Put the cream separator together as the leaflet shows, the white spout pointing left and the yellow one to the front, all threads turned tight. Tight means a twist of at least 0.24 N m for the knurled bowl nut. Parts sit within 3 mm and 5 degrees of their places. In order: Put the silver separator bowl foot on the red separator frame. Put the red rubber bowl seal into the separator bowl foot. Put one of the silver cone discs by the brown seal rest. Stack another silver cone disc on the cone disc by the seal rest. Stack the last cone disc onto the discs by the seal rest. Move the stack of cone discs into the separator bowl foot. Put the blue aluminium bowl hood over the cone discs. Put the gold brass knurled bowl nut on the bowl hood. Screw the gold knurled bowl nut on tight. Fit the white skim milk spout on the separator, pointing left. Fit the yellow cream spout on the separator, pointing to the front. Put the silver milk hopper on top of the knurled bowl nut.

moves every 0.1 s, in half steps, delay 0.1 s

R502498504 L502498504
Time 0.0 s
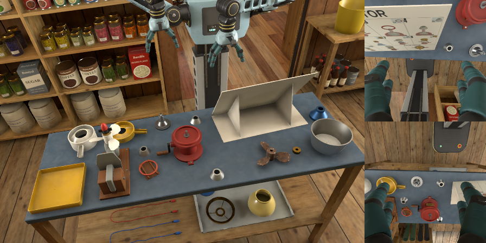C543 R464647534500600500598500519111t519434631i519566631m481566631r481434631e419601595 L532655510500600500402500481112t519566631i519434631m481434631r481566631e594608554

L515502508
L534510518
L567520532
L596530544
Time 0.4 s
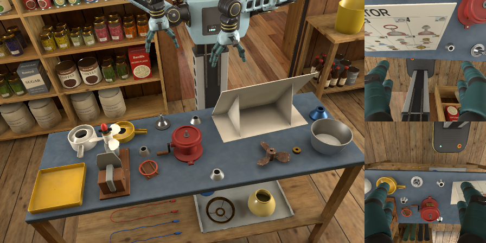C543 R464647534500600500598500519111t519434631i519566631m481566631r481434631e419601595 L537657512500600500402500481112t519566631i519434631m481434631r481566631e601608555

L621536553
L634542560
L639544564
L641546565e627522573
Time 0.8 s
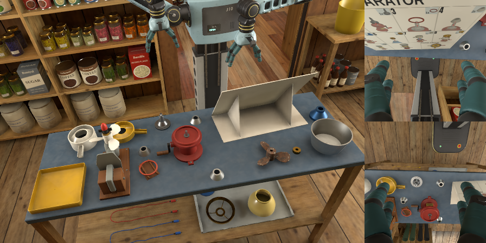C543 R464647534500600500598500519111t519434631i519566631m481566631r481434631e419601595 L555662519500600499402499481112t519566631i519434631m481434631r481566631e618609559

L641546565
L641546565
L635544562502500499500
L626542558
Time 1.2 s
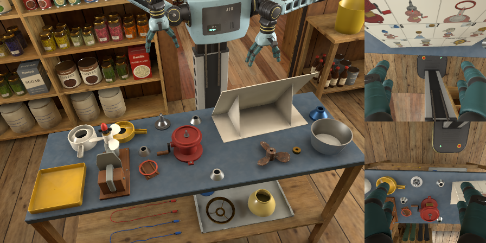C543 R464647534500600500598500519111t519434631i519566631m481566631r481434631e419601595 L579670529499600499402499481112t519566631i519434631m481434631r481566631e639614572

L605534548
L580526539
L550516526
hold
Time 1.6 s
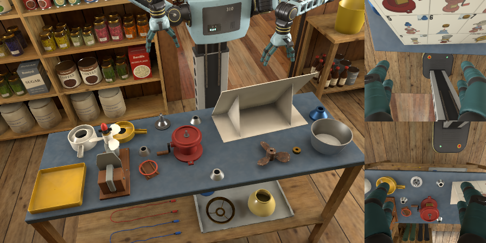C543 R465647534500600500598500519111t519434631i519566631m481566631r481434631e419601595 L596676537499600499402499481112t519566631i519434631m481434631r481566631e652622588

hold
hold
L501500502
hold
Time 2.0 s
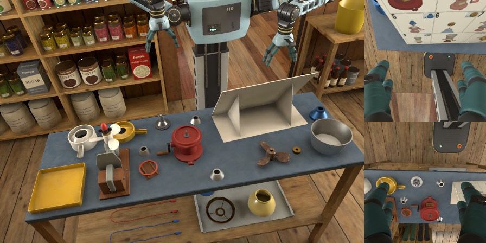C543 R464647534500600500598500519111t519434631i519566631m481566631r481434631e419601595 L598677538500600500402500481112t519566631i519434631m481434631r481566631e654623590

hold
hold
L502498504
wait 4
R496500502499502498500
R490498498498504496500
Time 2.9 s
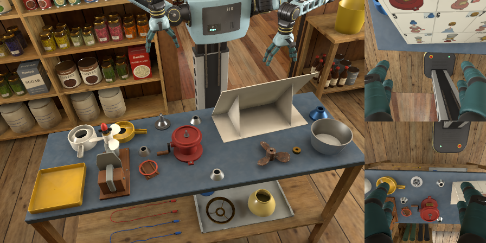C543 R464647534500600500598500519111t519434631i519566631m481566631r481434631e419601595 L598676538500600500402500481112t519566631i519434631m481434631r481566631e654623590

R482498496496506493500
R471498493496510488500e478534510
R463502490495512482500e472550511
R457506487496514480500e466564509
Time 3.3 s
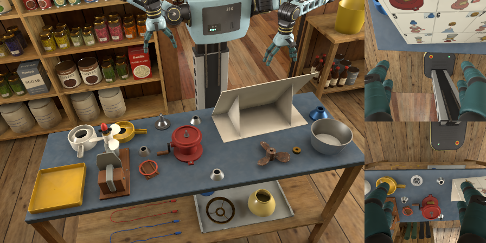C543 R460647533507600498599494514111t519434631i519566631m481566631r481434631e416606597 L598676538500600500402500481112t519566631i519434631m481434631r481566631e654623590

R457512482497514477500e466574504
R459518479498512474500e468582495
R465526473498510474500e468592483
R476534468500506475500e472592469
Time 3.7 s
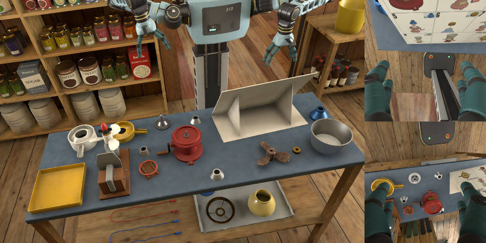C543 R454649529522597495597478506111t519434631i519566631m481566631r481434631e410620598 L598676538500600500402500481112t519566631i519434631m481434631r481566631e654623590

R489538463503500480500e479588452
R502540458503494485500e488578436 Le498492501
R516538453504490491500e495566426
R526532450504486498500e503548417
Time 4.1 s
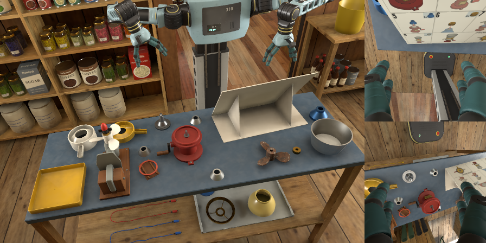C543 R453656522533594497594467508111t519434631i519566631m481566631r481434631e408634589 L598676538500600500402500481112t519566631i519434631m481434631r481566631e654623591

R530524450504484507500e509528416
R530516450503484514500e517512416
R525506453500486521500e521496421
R518498457497490524500e525492428
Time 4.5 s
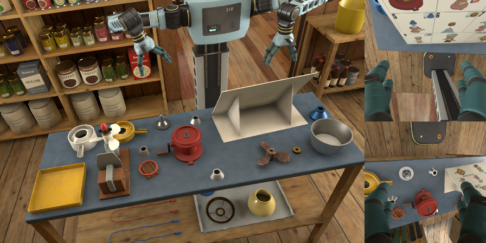C543 R457660514529596502594471515111t519434631i519566631m481566631r481434631e409637578 L598676538500600500402500481112t519566631i519434631m481434631r481566631e654623591

R510492463496492527500e523468445 Le497496499
R503486467495496530500e522458456
R494480472495498530500e521448466
R487474475494500531500e521448471
